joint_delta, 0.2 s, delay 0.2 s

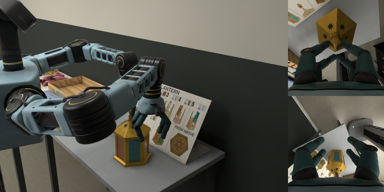R joints 127 66 -113 111 -73 95 54, 426 -292 271, 0 0 -100, -98 18 0, 55, tips 18 -36 131, 19 36 131, -19 36 131, -19 -36 131. L joints 103 15 -94 87 -78 90 -31, 462 -3 229, 1 0 -100, -22 -98 0, 22, tips 19 18 130, 19 -20 131, -19 -5 125, -19 4 125. Torso joints 699. Base. Camera 61 -1004 704, 40 84 -35, 90 -43 1

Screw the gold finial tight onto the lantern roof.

R499498500497500500499501t500500500i500501500m500500500r500500500 L474516521492478519052485t500466480i500549462m500531474r500469475 B500500500
